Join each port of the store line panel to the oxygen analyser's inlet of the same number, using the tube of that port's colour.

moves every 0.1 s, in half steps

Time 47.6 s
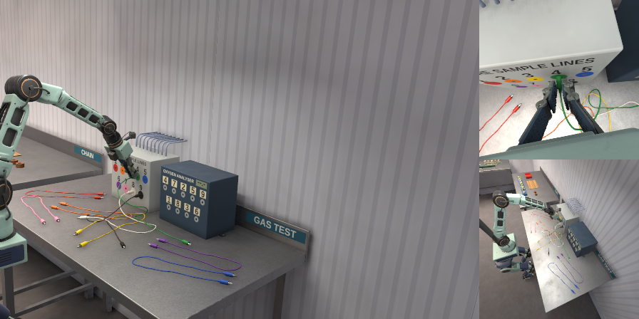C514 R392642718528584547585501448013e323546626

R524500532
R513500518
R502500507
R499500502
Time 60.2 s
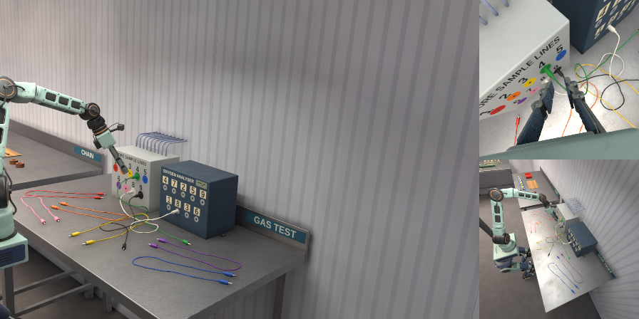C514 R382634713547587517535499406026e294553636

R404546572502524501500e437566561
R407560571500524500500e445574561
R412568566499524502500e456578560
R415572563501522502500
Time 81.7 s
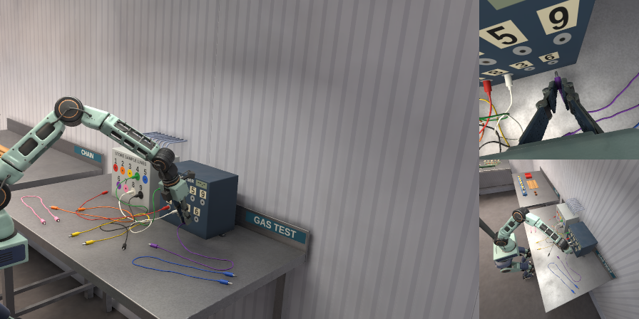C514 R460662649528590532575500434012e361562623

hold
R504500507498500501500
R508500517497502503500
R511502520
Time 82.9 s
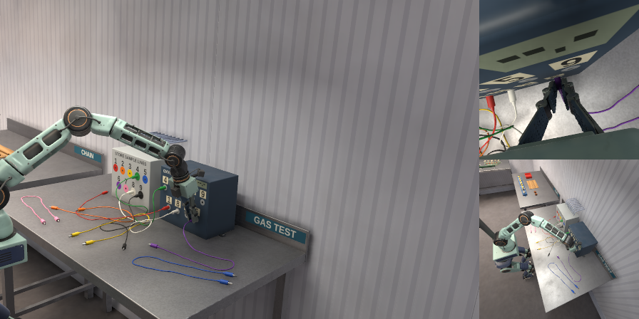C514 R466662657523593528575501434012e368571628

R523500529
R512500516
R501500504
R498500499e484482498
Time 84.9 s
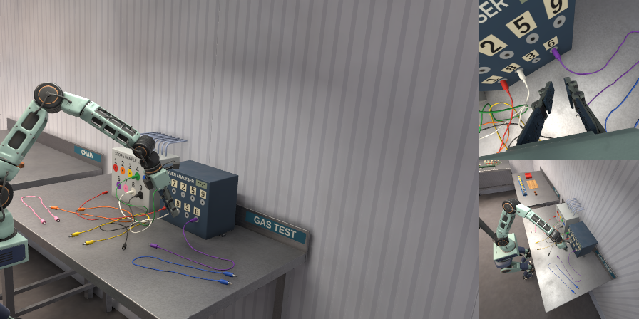C514 R445653647537591520547500412026e344552625

R426512477500588500500e395502570
R434512477498590499500
R433510479496592499500
R431506480497592497500
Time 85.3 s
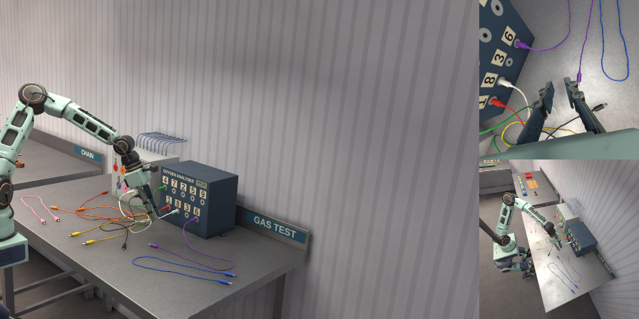C514 R429656641543590493482500402026e322556642

R433506481497592497500e419602610
R433506481497592497500
R434508483496592499500
R433508481496592499500
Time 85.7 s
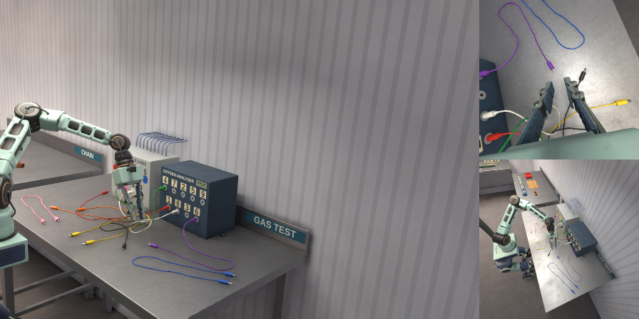C514 R415657637530589466424500435026e308577661

R433510479494592498500
R433510481496592501500e521572535
R433510481496592501500e534560526
R435508479496592501500e541546518
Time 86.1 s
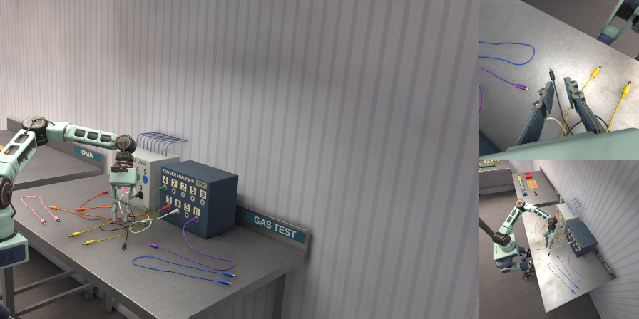C514 R400658633502588452400500497026e311591669

R433508479496592501500e544538513
R429510478497592503500e543530508
R427514479497588503500
R429524478497570503500
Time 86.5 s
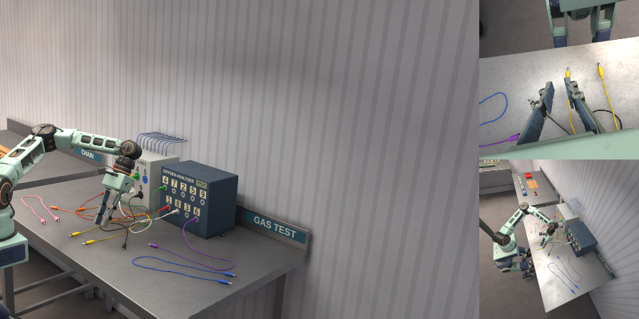C514 R385661628471587460419500559026e319598671

R441532481498546501500
R463530490499524502500
R488524497499508502500
R500514500
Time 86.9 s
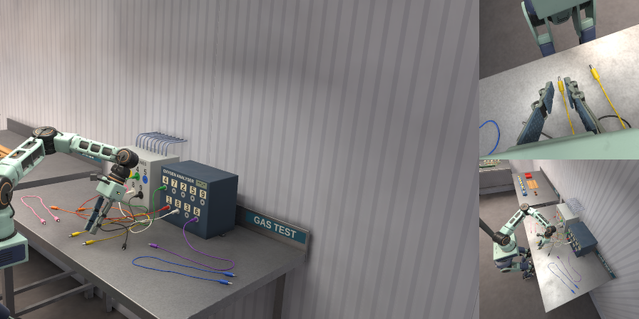C514 R378667626464586465429500571026e319600672

hold
hold
R502520501
R503542503
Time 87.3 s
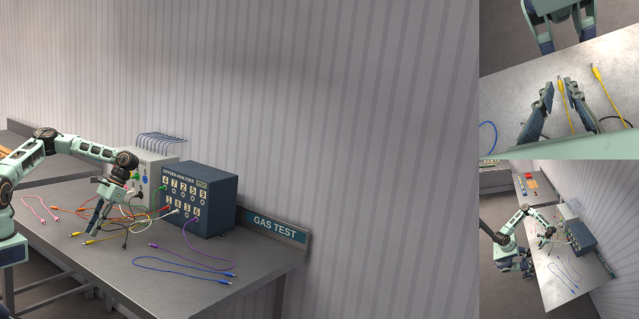C514 R378670626464586464429500571026e319601672

R503548503e507528506
R502542501500502500474e507528506
R500524500e503516503
hold
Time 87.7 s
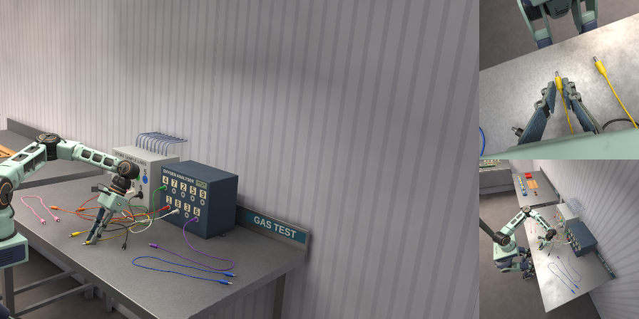C514 R379677626464586464430500571014e320607673

hold
R500500500
hold
hold
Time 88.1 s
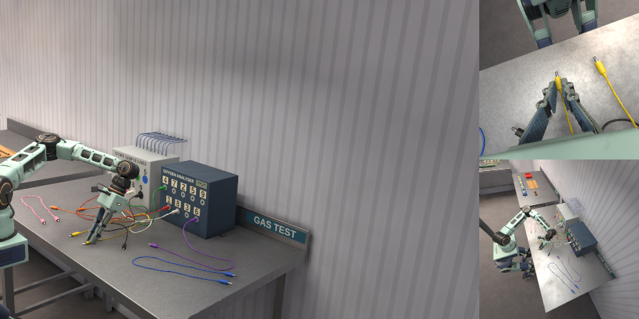C514 R379677626464586465430500571012e320607673

hold
R500496500
R502480501
R507462504500496500500
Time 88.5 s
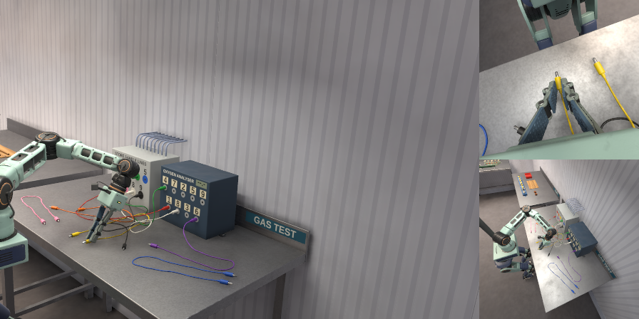C514 R379674626464586465430500571012e320606673

R528450512500480500500
R550450521500460500500
R561460526500438500500e484484498
R561474526500420500500e463486500
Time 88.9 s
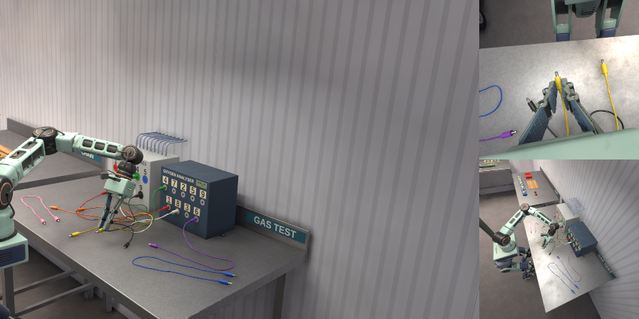C514 R390665631479586454409500542012e319600671

R555484524501412498500e447480497
R555488524501408498500e440472493
R554488524501408498500e441468489
R554488524501408498500e444460484
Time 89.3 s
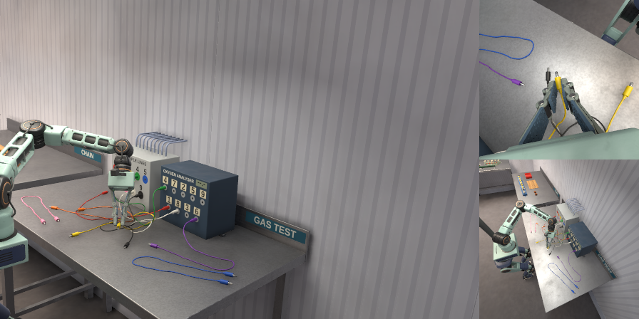C514 R402662636513587452403500474012e307595670

R554488522501410498500e453446476
R554488522501410498500e464430465
R552488521502410501500e482414453
R554486522502408501500
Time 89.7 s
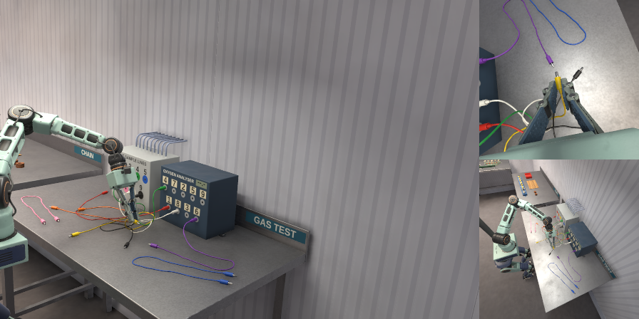C514 R414659641540587471442499418012e301580663

R554488522501410498500
R553490519501412498500
R549490518502416501500
R549488516502420501500
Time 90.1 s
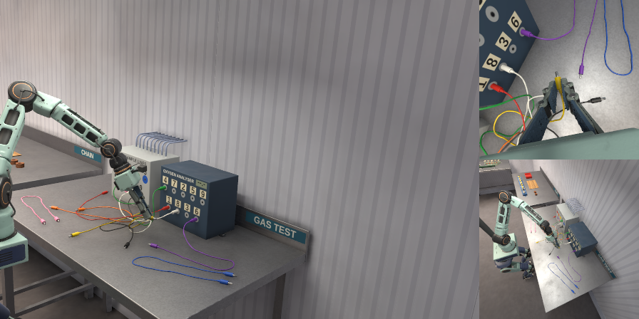C514 R425657646549587501503499400012e312555641

R545486517502426501500e593432379
R543486518502430499500e580464409
R543488517502432499500e576484432
R556486522502432501500e586502454
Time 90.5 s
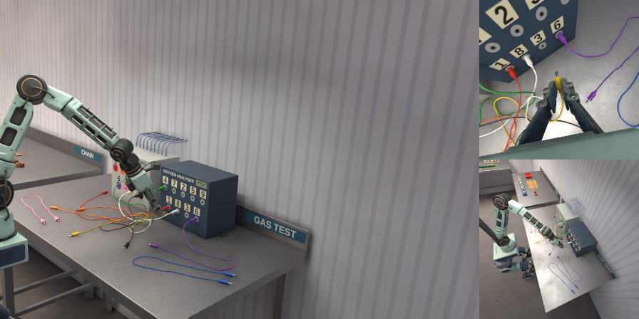C514 R435655650542587526553500415012e331545622

R571484529502432501500e595524480
R568504532502450501500e584536503
R550528529502478499500
R532540526501494498500
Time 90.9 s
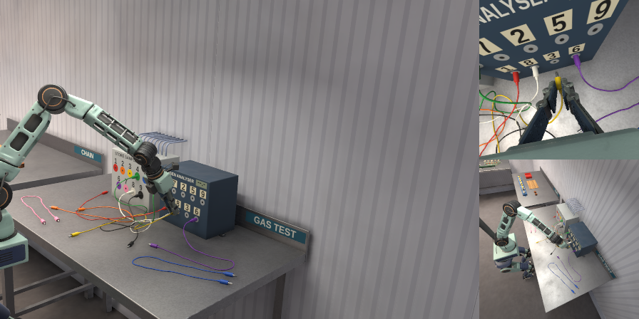C514 R448657656533587538576500435012e348552621

R519542520
R511530512
R503512505
hold
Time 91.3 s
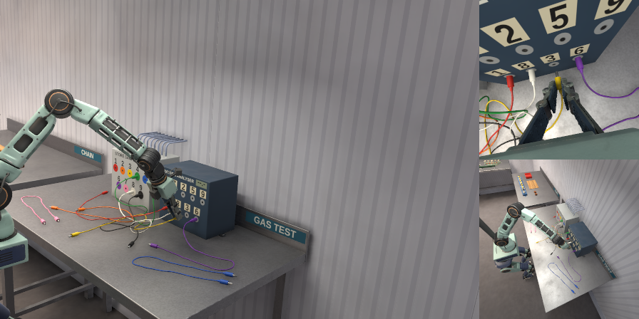C514 R450662659533587538576500435012e353556624

hold
R505502506499500502500
R507502510499498502500
R511502513
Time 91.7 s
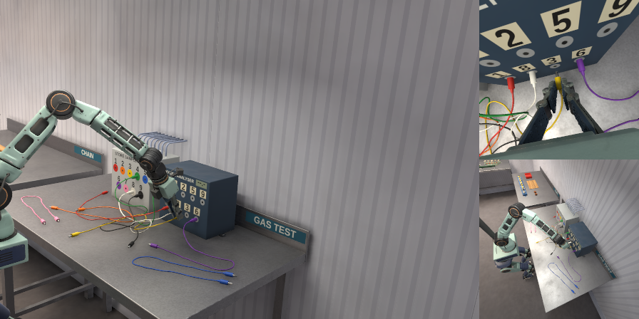C514 R451662660532587538576500435012e353557625

R511500513
R513500514
R514500517
R520500524
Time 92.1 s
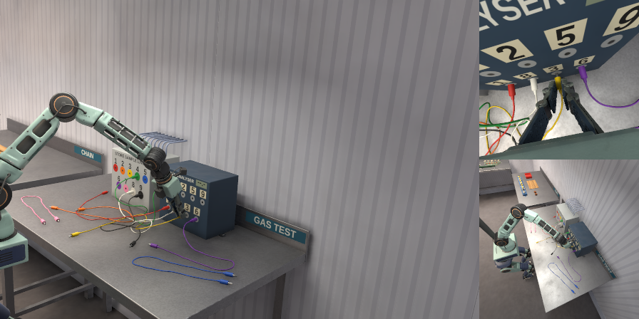C514 R454662663531587538576501435012e355559627

R527500531
R531500536
R531498538
R527500535
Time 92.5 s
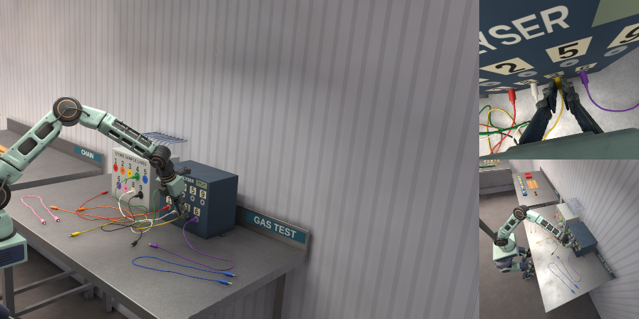C514 R455662665528589535576501435012e358563630

R525500530
R514500517
R503500505
R498498499
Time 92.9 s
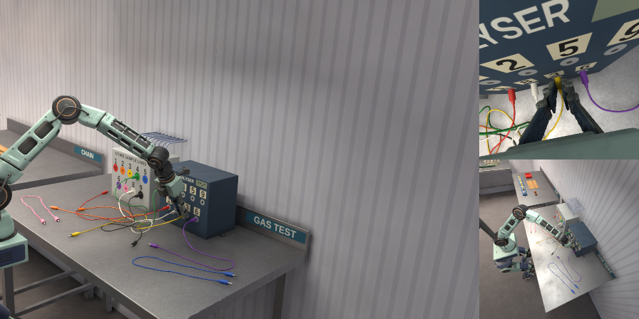C514 R455662665531588537576500435012e357561628

R497498497
R497498497
hold
hold
R497498497500500500514
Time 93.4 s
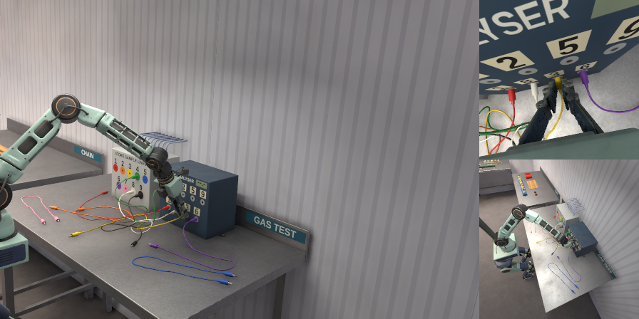C514 R455662665532587538576500435012e356560627

hold
R497496497
R499496498
R497496497
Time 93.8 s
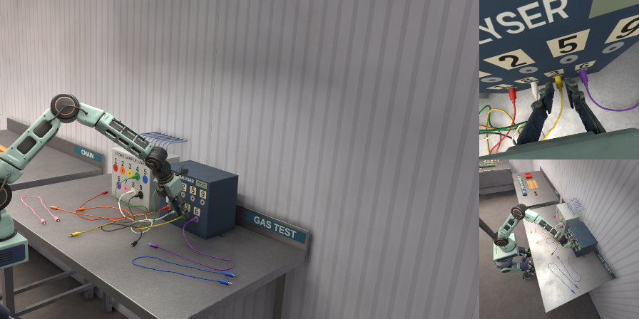C514 R455662665532587538576500435026e356560627

R495494496
R494484492
R490472485500498500500e483484493
R478460467500494500500
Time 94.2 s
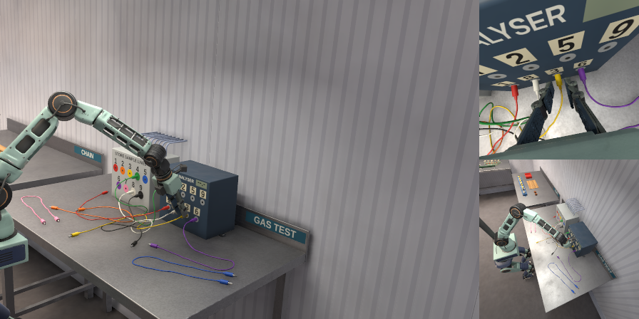C514 R453658663532587538576500436026e354557626

R471460450500486500500
R474478438500462500500
R477502441500434500500
R482514447500420500500
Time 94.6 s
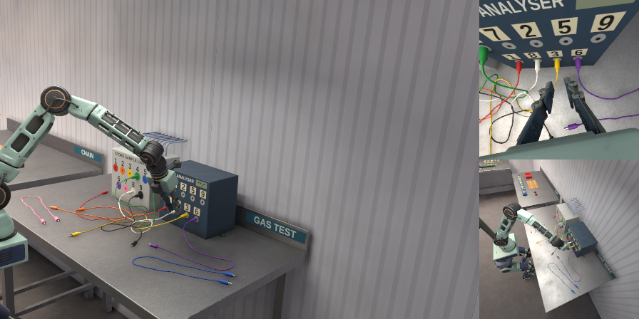C514 R447653651520587545591500460026e355553615

R483514451499416502500e571538470
R482514453499414502500e573548477
R482518455500416500500e569554476
R482518453502418501500e565556477
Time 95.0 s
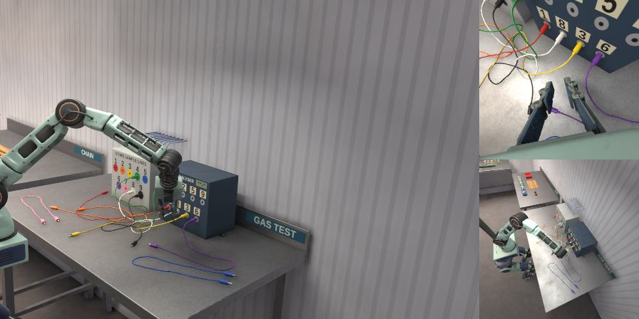C514 R444656641489587548598500522026e370562609

R482516453502416501500e561560482
R482518455500416500500
R481522457500418500500
R484528462500428500500
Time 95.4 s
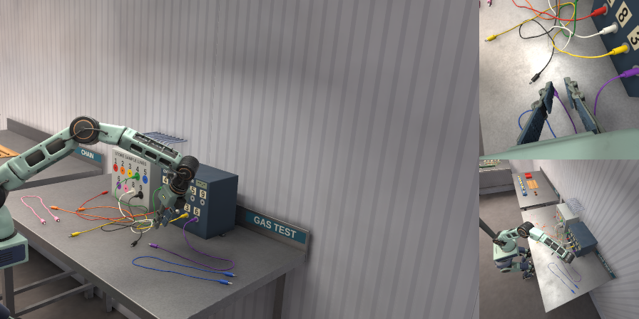C514 R440660631462587533566500575026e382575606

R487532467500444500500
R490532483500464500500
R495526494500484500500
R500514500500496500500
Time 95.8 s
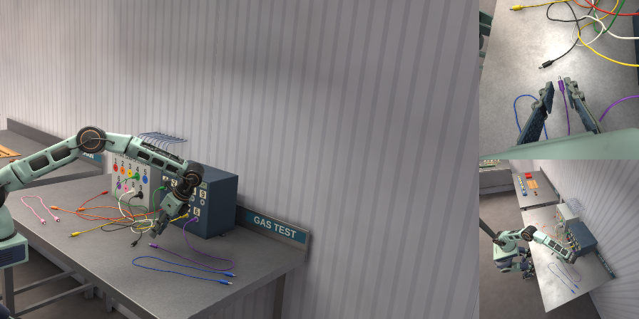C514 R438667626454586521541500591026e386581607

hold
R500500500
hold
R500504500
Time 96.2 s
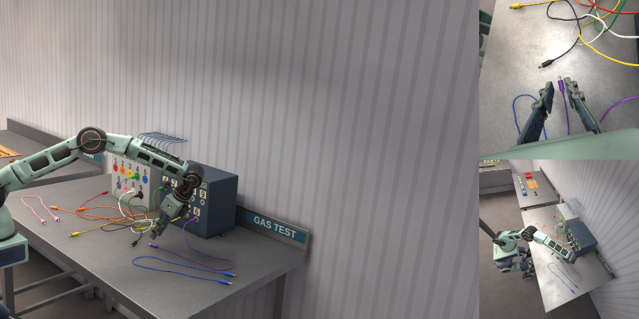C514 R438667626454586521541500591026e386582607

R502522501
R501542502500502500500
R501548502
R500544500500500500474e508520509
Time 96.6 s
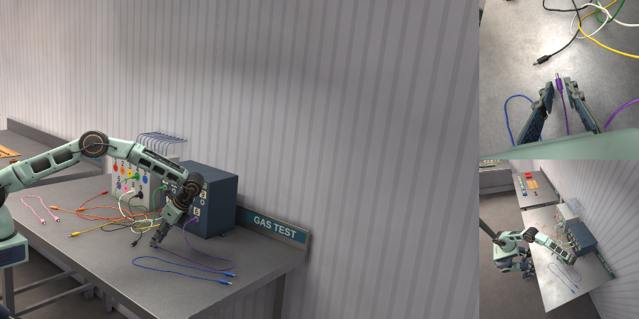C514 R438676626454586521542500591026e388585607

R500524500
R500510500
hold
hold
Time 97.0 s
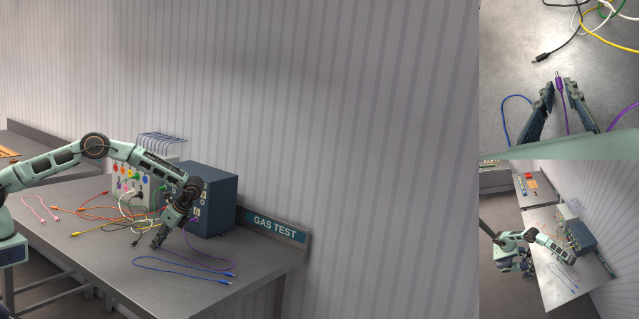C514 R438678626454586521541500591021e388586608

hold
hold
hold
hold
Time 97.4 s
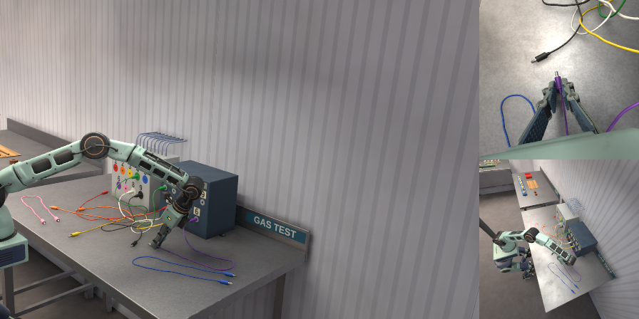C514 R438678626454586521541500591012e388586608

hold
R499496502
R500478500
R499456502500502500500
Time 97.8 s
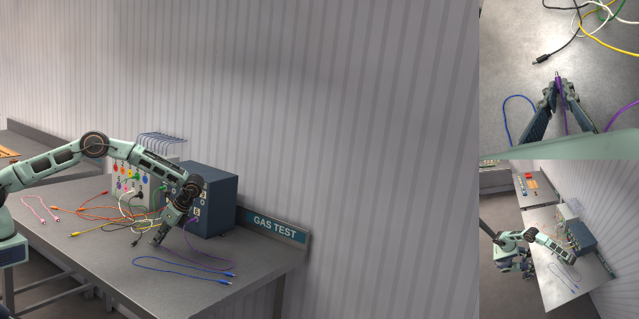C514 R438675626454586521542500591012e388585608

R494434507500504500500
R484420518500508500500
R466424546500518500500
R446438574499528502500e437426525
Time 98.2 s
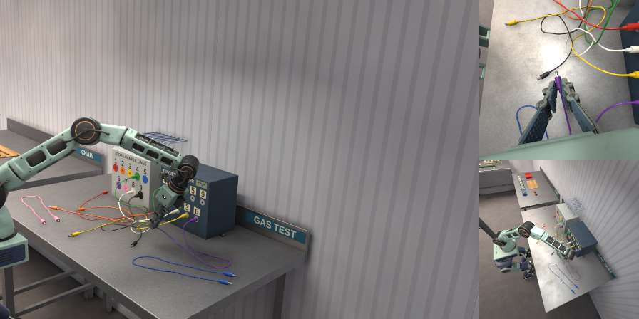C514 R433659634457587526551500586012e381574609

R435450588499540502500e421420527
R433454587500548500500e413420519
R433456589502552501500e405422510
R433460589502552501500e405430504
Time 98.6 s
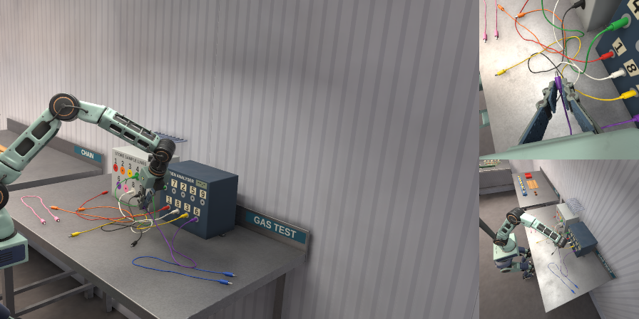C514 R418649653469586540579499562012e362557613

R433464589499552502500
R430468590499552502500
R429472594499554502500
R429476594500554500500
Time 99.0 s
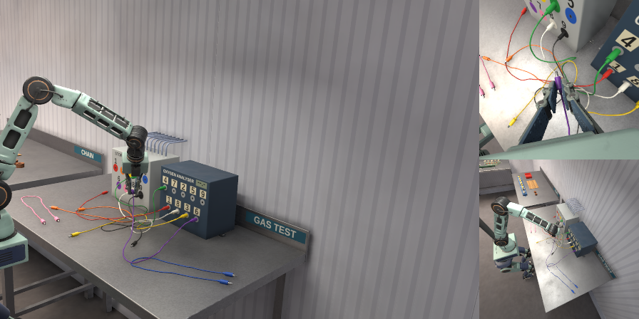C514 R402643673487587548597500526012e340544611

R430478592500552500500
R430480592500552500500
R431480595501554502500
R430480592501554502500
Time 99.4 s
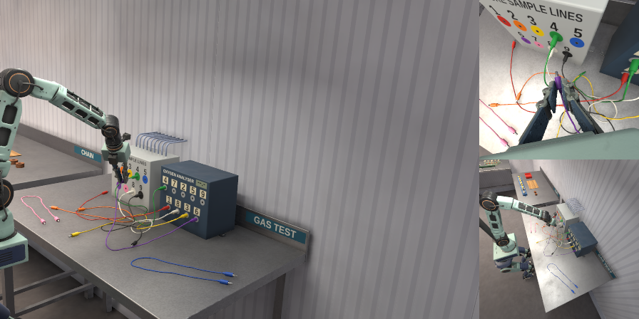C514 R387639693507587550599500486012e325539607

R433486589500550500500
R436494586500548500500
R436510586501548502500e457512550
R433526589502548501500
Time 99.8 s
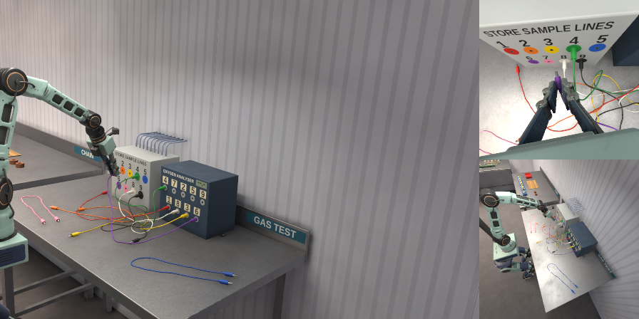C514 R372639712524587543588500452012e315539612

R433546589502540501500
R438560586502532501500
R453574578502520501500
R466580569502510501500
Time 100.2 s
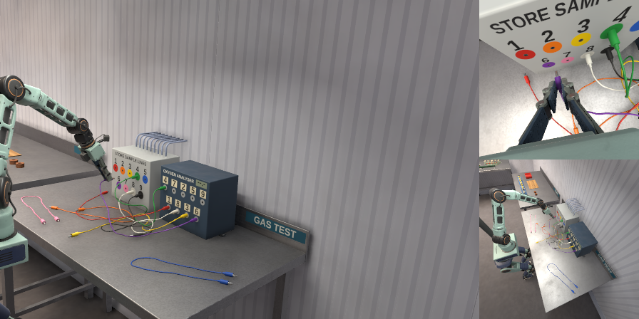C514 R360653730533587538576499435012e303549632

R488570551
R504548528
R509524511
hold
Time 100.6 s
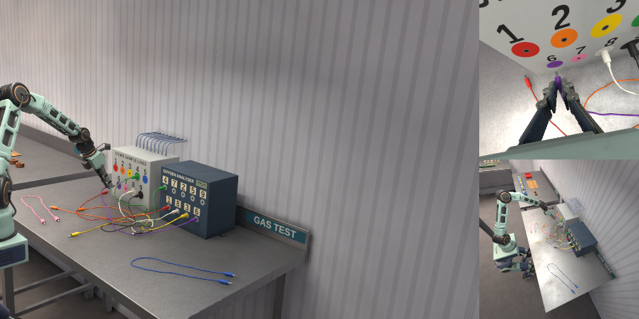C514 R360662736533586538576500435012e303556642

R501502498
hold
hold
hold
R505500506498500501500
